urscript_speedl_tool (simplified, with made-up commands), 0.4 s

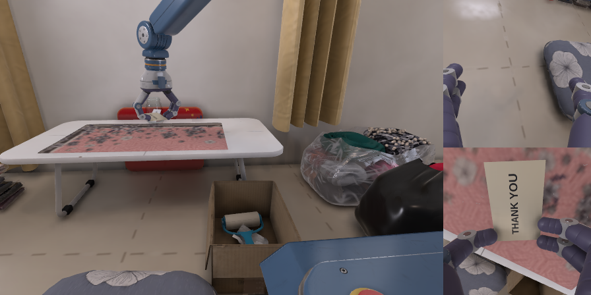R -197 183 718, -6 100 4, 79 2 61, 44, tips 0 -31 131, 12 30 132, -12 30 132. L -114 256 -191, -69 64 34, 21 -27 94, 126, tips 0 75 145, 12 -74 147, -12 -74 147. Camera 504, 0 36 93, 100 0 0

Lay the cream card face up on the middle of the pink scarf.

right: speedl(in_tool([-0.005, 0.001, 0.063, 0.00, 0.00, 0.00]), a=5)
right: rq_move(197)
right: set_thumb([0.000, 0.000, 0.000])
right: set_index([0.000, 0.000, 0.000])
right: set_middle([0.000, 0.000, 0.000])
left: speedl(in_tool([-0.047, -0.018, 0.042, 0.00, 0.00, 0.00]), a=5)
left: rq_move(0)
left: set_thumb([0.000, 0.000, 0.000])
left: set_index([0.000, 0.000, 0.000])
left: set_middle([0.000, 0.000, 0.000])
